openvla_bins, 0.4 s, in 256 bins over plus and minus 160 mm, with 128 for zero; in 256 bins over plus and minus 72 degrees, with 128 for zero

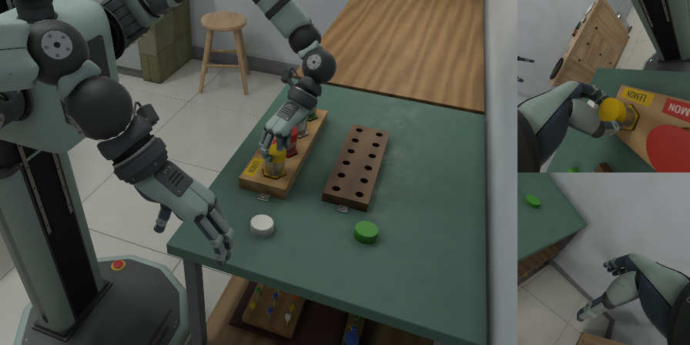R -86 84 601, -3 79 61, 93 24 -27, 81, tips 13 -10 103, 18 89 104, 3 90 105, -11 90 102. L 38 -47 1010, -5 79 61, 71 -40 58, 39, tips 14 -13 105, 20 -65 105, 5 -64 105, -9 -36 47. Base. Camera 667, 3 -79 -61

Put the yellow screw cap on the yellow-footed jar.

128 128 128 128 128 128 255 128 128 128 128 128 128 128 128 128 128 128 128 127 128 129 125 192 178 77 128 128 128 128 128 128 128 128 128 128 128 128 128 128 128
